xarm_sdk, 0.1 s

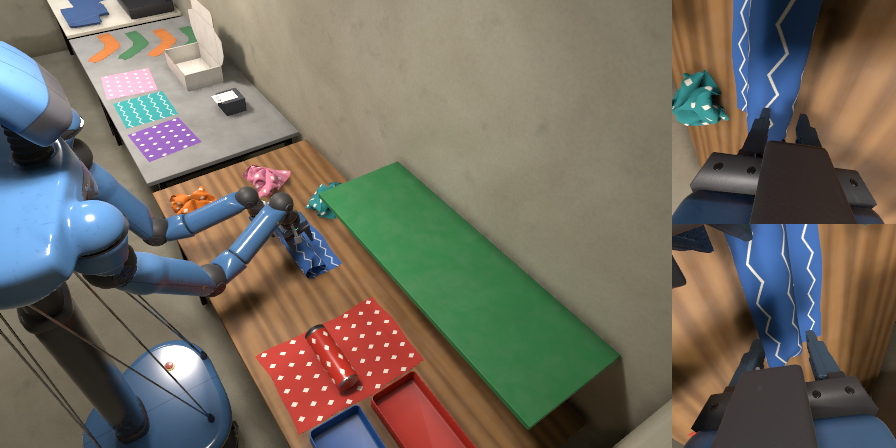R 645 -39 113, 28 0 -96, 96 -1 28, 61. L 614 97 73, 42 0 -91, -91 1 -42, 39. Base. Camera 139 -1033 1348, 38 58 -72, 85 -53 2
right.set_servo_cartesian([644.9, -39.2, 112.8, 163.6, 0.0, 89.4])
right.set_gripper_position(547)
left.set_servo_cartesian([614.1, 96.7, 73.2, -155.2, 0.2, -90.3])
left.set_gripper_position(353)
base.move(0.0, 0.0, 0.0)

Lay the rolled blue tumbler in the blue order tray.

right.set_servo_cartesian([647.8, -38.2, 114.4, 162.2, 0.0, 89.4])
right.set_gripper_position(584)
left.set_servo_cartesian([629.3, 96.7, 75.8, -155.2, 0.2, -90.3])
base.move(0.1, 0.0, 0.0)
